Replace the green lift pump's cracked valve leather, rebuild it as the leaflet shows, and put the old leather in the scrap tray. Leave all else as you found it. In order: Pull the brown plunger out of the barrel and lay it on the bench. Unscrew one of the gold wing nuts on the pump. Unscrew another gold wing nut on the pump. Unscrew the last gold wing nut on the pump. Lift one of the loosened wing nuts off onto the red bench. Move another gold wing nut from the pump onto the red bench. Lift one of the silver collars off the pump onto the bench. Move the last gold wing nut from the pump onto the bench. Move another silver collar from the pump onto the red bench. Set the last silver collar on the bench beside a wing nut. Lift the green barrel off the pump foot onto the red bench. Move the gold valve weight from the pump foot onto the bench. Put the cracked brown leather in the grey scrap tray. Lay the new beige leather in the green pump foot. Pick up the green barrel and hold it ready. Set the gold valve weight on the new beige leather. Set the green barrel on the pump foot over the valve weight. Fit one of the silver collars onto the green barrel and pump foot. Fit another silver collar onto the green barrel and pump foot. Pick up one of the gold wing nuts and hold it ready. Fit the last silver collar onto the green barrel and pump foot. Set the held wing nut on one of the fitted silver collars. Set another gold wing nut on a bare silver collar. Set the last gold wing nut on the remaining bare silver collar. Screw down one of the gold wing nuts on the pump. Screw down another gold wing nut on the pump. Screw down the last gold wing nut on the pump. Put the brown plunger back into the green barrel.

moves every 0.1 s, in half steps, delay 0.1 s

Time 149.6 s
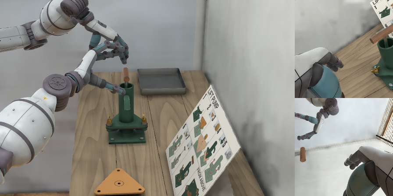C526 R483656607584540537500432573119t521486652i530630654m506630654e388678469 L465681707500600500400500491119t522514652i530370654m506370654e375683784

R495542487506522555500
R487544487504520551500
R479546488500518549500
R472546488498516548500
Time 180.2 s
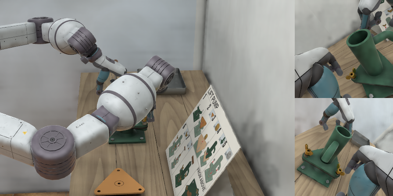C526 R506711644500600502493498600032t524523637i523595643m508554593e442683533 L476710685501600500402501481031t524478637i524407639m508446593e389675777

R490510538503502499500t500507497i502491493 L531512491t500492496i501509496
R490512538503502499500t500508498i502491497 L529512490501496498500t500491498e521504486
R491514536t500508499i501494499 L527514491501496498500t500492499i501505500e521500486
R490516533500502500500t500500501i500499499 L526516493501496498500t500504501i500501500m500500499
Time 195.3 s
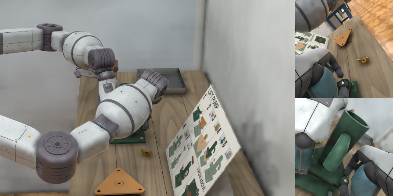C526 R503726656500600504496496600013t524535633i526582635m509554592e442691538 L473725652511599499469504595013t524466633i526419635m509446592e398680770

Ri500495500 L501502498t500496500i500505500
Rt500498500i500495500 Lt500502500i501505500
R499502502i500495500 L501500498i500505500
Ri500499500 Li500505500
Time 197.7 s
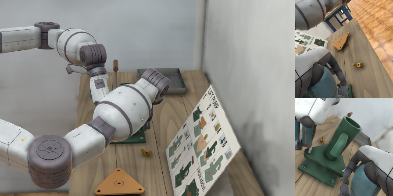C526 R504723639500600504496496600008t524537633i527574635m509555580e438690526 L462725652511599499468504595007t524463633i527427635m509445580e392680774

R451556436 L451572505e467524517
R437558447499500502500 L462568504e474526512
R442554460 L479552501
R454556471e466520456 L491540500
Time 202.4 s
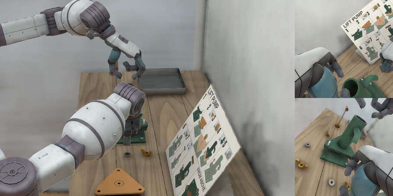C526 R491722617500600503518497598016t524533633i526583635m509554592e423688500 L487682664500600500400500509031t525476644i525404648m508445610e407660764

Lt498535509i507471506m501429545
Lt498525501i507487500m502437522
Lt497512498i504493498m502469502
Lt498506499i502495499m501489499
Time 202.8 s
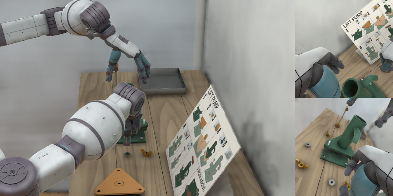C526 R491722617500600503518497598016t524533633i526583635m509554592e423688500 L487682664500600500400500509117t523511653i533374654m509374655e407660764

hold
hold
hold
L499504497t500494501i500501500m500502500
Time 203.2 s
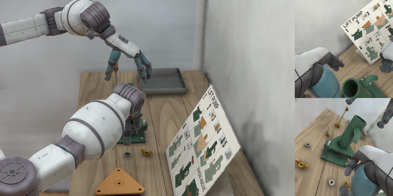C526 R491722617500600503518497598016t524533633i526583635m509554592e423688500 L487682664500600500400500509119t521513652i534370654m509370654e407660764

L498510495t500491501i500505501m500505500e500496500
L498518495t500488501i500508501m500509500
L496524494500498500500t500489500i500509500m500510500
L496530494t500489500i500510500m500511500
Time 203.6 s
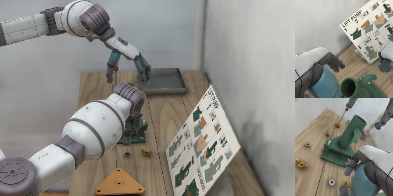C526 R491722617500600503518497598016t524533633i526583635m509554592e423688500 L486685663500600500400500509101t522501653i534379655m509379654e407660764

L498532495t500489500i500510500m500511500
L499528497t500489500i500510500m500511500
L498524499t500489500i500511500m500511500
L500518500t500489500i500511500m500511500
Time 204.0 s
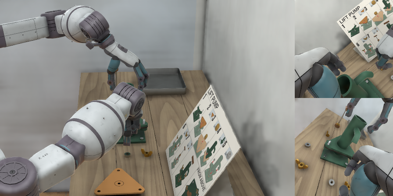C526 R491722617500600503518497598016t524533633i526583635m509554592e423688500 L486691663500600500400500508075t522487653i534392655m509393654e407663764

L500514500t500489500i500511500m500511500
Lt500491500i500511500m500511500
Lt500492500i500511500m500511500
Lt500505500i500511500m500511500
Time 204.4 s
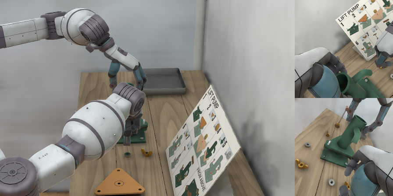C526 R491722617500600503518497598016t524533633i526583635m509554592e423688500 L486693663500600500400500508052t522478653i534406655m509406655e406664764

Lt500502500i500501500m500501500
Lt501489498i499504499m500504498
Lt502474495i499509497m500509496
Lt502467492i499515496m499515495
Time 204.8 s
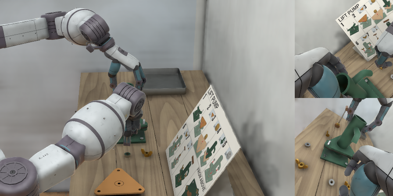C526 R491722617500600503518497598016t524533633i526583635m509554592e423688500 L486693663500600500400500508050t522478653i534408654m509408654e406664764

Lt502469493
Lt502468493i498517497m499517496
Lm500517495
L500494500t503468492
L500490500
L500480500
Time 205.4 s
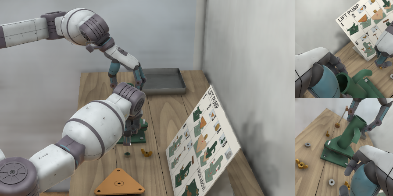C526 R491722617500600503518497598016t524533633i526583635m509554592e423688500 L486693663500600500400500509048t521477653i534409654m508409654e406664764

L500470500
L500458500500500500500
L498450499e504468497
L496438498e507470495
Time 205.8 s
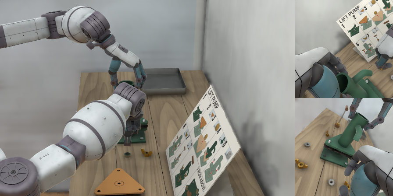C526 R491722617500600503518497598016t524533633i526583635m509554592e423688500 L486688663500600500400500509048t521477653i534409655m508409654e407662764

L498440499e508476493
L507452504e504482497
L516468508e504486496
L532482516e504496496
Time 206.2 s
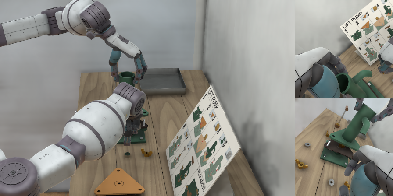C526 R491722617500600503518497598016t524533633i526583635m509554592e423688500 L488681663500600500400500509048t521477653i534409655m508409654e408658763

L549494522e504502497
L567504531e504504496
L576512536e509510491
L580516537e509512491
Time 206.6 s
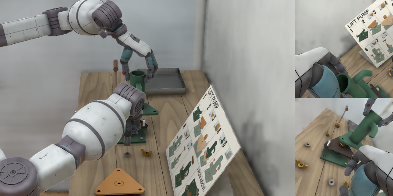C526 R491722617500600503518497598016t524533633i526583635m509554592e423688500 L501683669499600500400499509048t522477653i534409655m508409654e410660761

L582516536e514510485
L581516536e515508483
L581514536e516508481
L581514536e517508479
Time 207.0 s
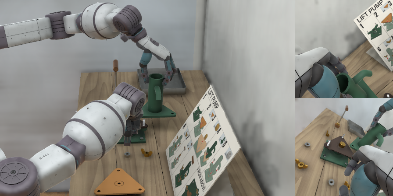C526 R491722617500600503518497598016t524533633i526583635m509554592e423688500 L518689677499600500400499509048t522477653i534409655m508409654e413662757

L580514537e521506475
L578514536501502498500e519506476
L573516532e520508472
L559520525e520508474
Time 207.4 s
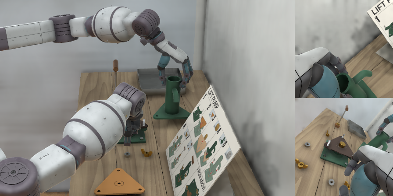C526 R491722617500600503518497598016t524533633i526583635m509554592e423688500 L535695685498600500400498510048t522477653i534409655m508409654e418665752

L541524516e511510483
L522528509e504518491
L507528504e498518499
L500522500e497516501
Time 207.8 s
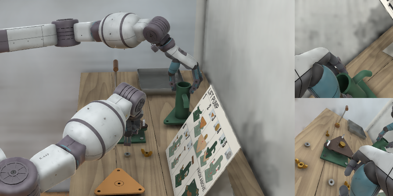C526 R491722617500600503518497598016t524533633i526583635m509554592e423688500 L542704688499600500400499510048t522477653i534409655m508409654e419669749

L496512498e496506504
L497502496e496500503
L496500498e500500500
L497500496e501500498
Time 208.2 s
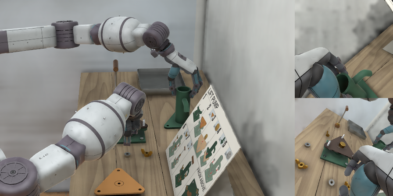C526 R491722617500600503518497598016t524533633i526583635m509554592e423688500 L542707688500600500400500509048t521477653i534410654m508409654e419670749

Le501502498
hold
hold
R498498513t500498500i500502500
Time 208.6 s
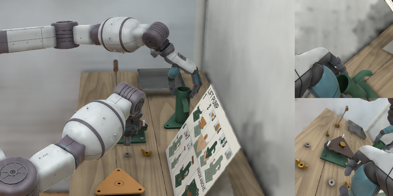C526 R491722617500600503518497598016t524533633i526583635m509554592e423688500 L542707688500600500400500509048t521477653i534410654m508409654e419670749

R497498530t500495500i499505500
R494496553t500495500
R493496572
R492494588e539500557
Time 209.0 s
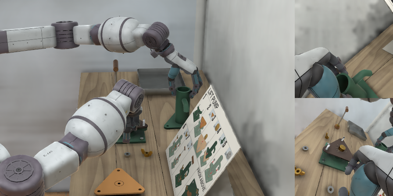C526 R490721630500600503518497598023t524528633i525588635m509554592e427689506 L542707688500600500400500509048t521477653i534410654m508409654e419670749

R491494598e540498562
R491492603e541498570
R491494603e540500573
R490496596503502499500e533500568
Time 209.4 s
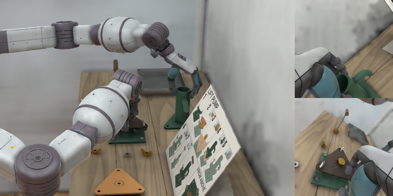C526 R488720648500600503518497598023t524528633i525588635m509554592e436689521 L542707688500600500400500509048t521477653i534410654m508409654e419670749

R491504585
R493514564
R495522542
R496528521
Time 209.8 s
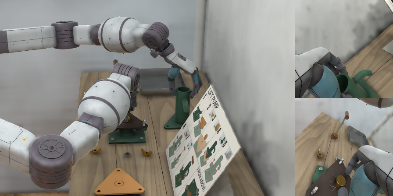C526 R487723662500600503519497598023t524528633i525588635m509554592e440690532 L542707688500600500400500509048t521477653i534410654m508409654e419670749

R498528508
R500522500
R501512498
R501504498
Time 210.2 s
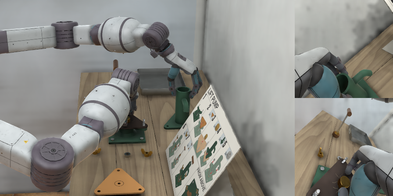C526 R487727664500600504518496598023t524528633i525588635m509554592e440693533 L542707688500600500400500509048t521477653i534410654m508409654e419670749

hold
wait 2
R499502497500498500500t500503500i500497500 Lt504466492i498515497m500515495
R500504496t500505500i501495500
hold
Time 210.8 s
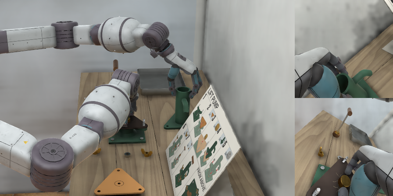C526 R487728663500600504518496598020t524530633i525586635m509554592e439693532 L542707688500600500400500509048t521477653i535410654m508409654e419670749

R499502497i501495500
Ri500495500
Rt500501500i500495500
Rt500502500i499500500
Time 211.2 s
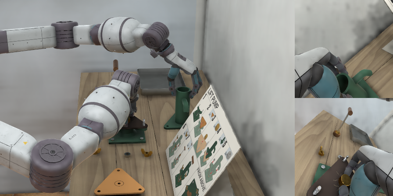C526 R487728663500600504518496598014t524533633i526581635m509554592e439694532 L542707688500600500400500509047t522477653i535410654m508409654e419670749

Rt500500499i500499499
Rt501502499i501497498m500500498
Rt500505498i501493497m500499496
R500498500
R500492500t500506498i501493498m500500496
R500484500m500500496
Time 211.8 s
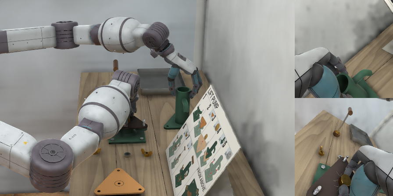C526 R487728663500600504518496598012t524534633i526579634m509553589e439693532 L542707688500600500400500509047t522477653i535410654m508409654e419670749

R500474500m500500496
R498466499m500500496
R497462492m500500496e505474494
R495466482
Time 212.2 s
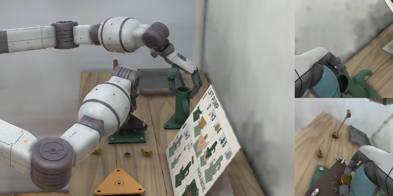C526 R487723663501600504518496598011t524535633i526579635m509554584e440690532 L542707688500600500400500509048t522477653i535410654m508409654e419670749

R491484464m500501497
R486504446
R485522423
R481532412m500501498
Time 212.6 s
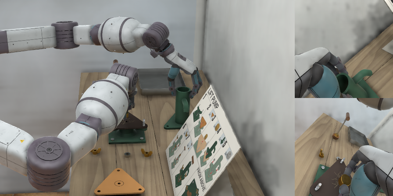C526 R484722652501600504518496598012t524535633i526579635m509555580e436690522 L542707688500600500400500509047t522477653i535410654m508409654e419670749

R479540407497500501500e452512421
R479540407e450506421
R480540410e448508425
R481542417e449512432
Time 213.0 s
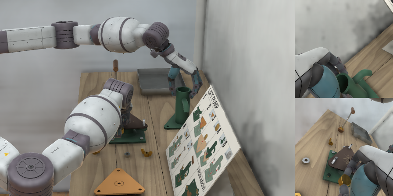C526 R481729635501600503518497598012t524535633i526579635m509556578e425693506 L542707688500600500400500509047t522477653i535410654m508409654e419670749

R484542434e455512446
R490540453e467510463
R493538474
R496534489
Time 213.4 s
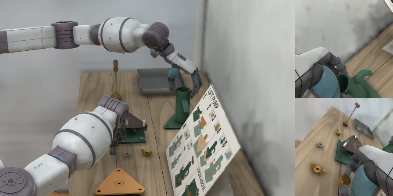C526 R478738622501600503518497598012t524535633i526579635m509556578e418695497 L542707688500600500400500509047t522477653i535410654m508409654e419670749

R499522497
R500512500
hold
hold
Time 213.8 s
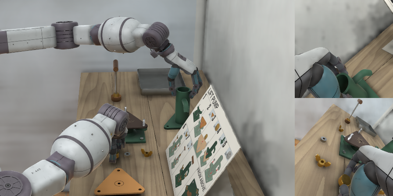C526 R478742622500600503518497598012t524535633i526579635m509556578e417697497 L542707688500600500400500509047t522477653i535410654m508409654e419670749

Rt501504499i501495498 L501504498t502475495i498511498m500512497
R500498500t500501500i500498500 L501502498t501491499i499504499m500504499
Rt500499500i500501500 Lt501500500i500499500m500499500
R500498500 Lt500501500
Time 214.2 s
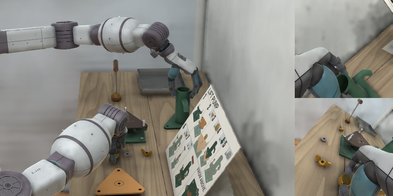C526 R478742622500600503518497598013t524534633i526580636m509556578e418697497 L542707688500600500400500509050t522479654i535409654m508408655e419670749

R498492499t500499499 L498502499i500499500m500499500
R500482496t500499500i500501500 L498500499i500499500m500499500
R504472484501496498500t500496500i500503499 L500492500t501502500i500497500m500497500
R505466467501492498500t500493500i499508499m500499504 L500484500t500506500i500493500m501493500e500486500
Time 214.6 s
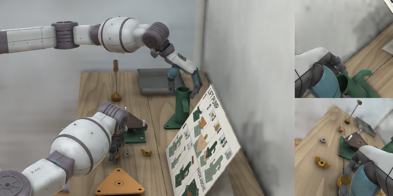C526 R478738620501600503516497599018t524531633i526583635m509556578e417696497 L542706688499600500400499509055t522481654i535406654m508405655e419670749

R508466444501490498500t500495500i499507500m500500507 L496470498t500509499i499491500m501490499e499480502
R511468423501486498500m500500507 L492460494500502500500t500509500i499489500m501489500e498478504
R512474408499482497500m500500508 L483464480501506498500t500509500i499490500m501490500
R516474401499480497500m500500507 L469478467501508498500t500509500i500489500m500490500
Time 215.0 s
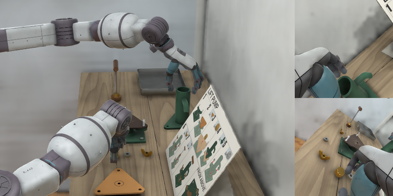C526 R480732606502600504507496600024t524527633i525589635m509555587e412691489 L540700686500600500401500511076t521491653i534395655m509394655e419666750

R515476398499480497500m500499506e466476461 L449498455501512498500t500509500i500489500m500490500
R514476400499480497500e469476464 L432514448501516498500t500510500i500489500m500489500
R513478406499482497500e472480471 L420524449501518498500t500511500i500490500m500489500
R511482419498484499500e479486479 L412526452501518498500t500511500i500491500m500489500
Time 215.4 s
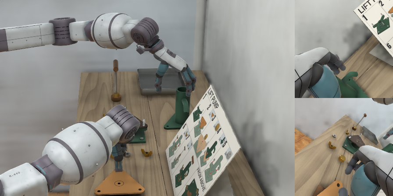C526 R483727586504600505493495600024t524527633i525589635m509554592e405687482 L527701676503600501402502522102t521503653i534381655m509380655e415669755

R511486438498488499500e487488487 L409526459503520499500t500510499i500493500m500489500
R507490459500492500500 L405530462502520501500t500507499m500493500
R504496479 L404528464500520500500i500495499
R501500494 L403528465500518500500e466514532
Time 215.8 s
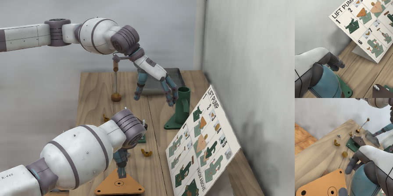C526 R484725576504600506486495599024t524527633i525589635m509554592e402686479 L508707667505600503406504535119t521514652i534373654m509370655e408672762

L411524467500518500500e471510528
L423522471500516500500e476508522
L442518478500512500500
L462512486499508502500
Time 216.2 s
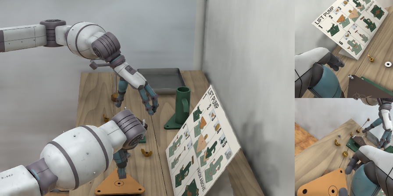C526 R484725576504600505486495599024t524527633i525589635m509554592e402686479 L492711661507600503411505545119t521514652i534370654m509370655e402674767

L481506493
hold
hold
hold
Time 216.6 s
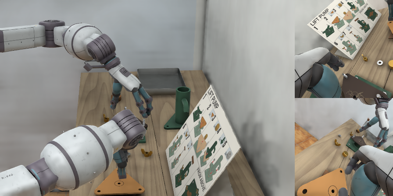C526 R484725576504600505486495599024t524527633i525589635m509554592e402686479 L489712660506600502411504546119t521514652i534370654m509370655e402675767

Lt500501500i499498500
Lt500509497i499490495m500494497
Lt500519490i497482489m499484490
Lt502526483i497476483m498474482
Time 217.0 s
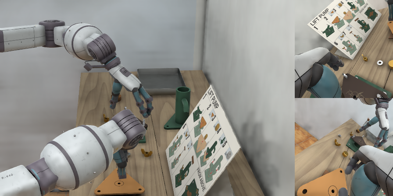C526 R484725576504600505486495599024t524527633i525589635m509554592e402686479 L489712660506600502411504546119t521522649i533362650m509364651e402675767

Lt502523481i497482484m497476481
Lt498513488i499486486m498486487
Lt498507493m499494493
Lt499502497
